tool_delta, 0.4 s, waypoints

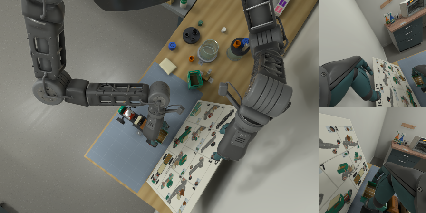R 9 904 36, 27 95 -17, -55 1 -83, 41, tips 15 8 124, 14 83 126, 6 44 64, -10 43 56. L 173 633 4, 0 100 0, 32 0 95, 35, tips 15 -12 124, 15 -81 125, 7 -44 74, -10 -40 66. Base. Camera 1040, 1 99 17, 100 -1 0

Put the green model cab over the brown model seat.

R507439469506498482503t500498500i501504500m500499510r500498509 L500500500500500500501t500500500i500500500m500500499r500500500 B500500500
